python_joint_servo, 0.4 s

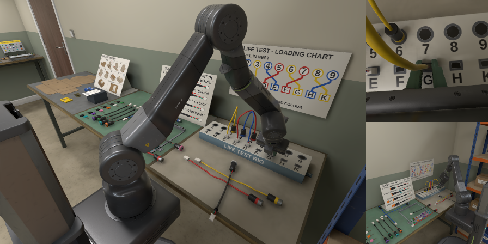R joints 28 49 83 40 25 -61, 594 -278 64, 53 2 -85, 0 -100 -2, 16. Torso joints 466. Base. Camera -144 -414 605, 65 56 -51, 65 -76 -2
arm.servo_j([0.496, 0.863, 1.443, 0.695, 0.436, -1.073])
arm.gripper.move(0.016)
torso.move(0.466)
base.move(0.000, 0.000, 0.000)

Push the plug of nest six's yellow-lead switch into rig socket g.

arm.servo_j([0.494, 0.862, 1.442, 0.676, 0.443, -1.051])
arm.gripper.move(0.031)
